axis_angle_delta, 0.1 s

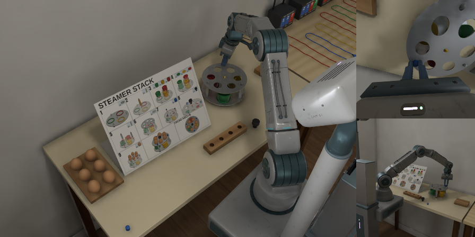R 592 -374 108, 16 4 -99, -35 94 -1, 14. Base. Camera -161 700 1187, 46 -48 -75, -72 -70 0

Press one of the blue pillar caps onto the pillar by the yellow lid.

position: 0.0 0.0 -1.0; gripper: 0.0
base: 0.0 0.0 0.0
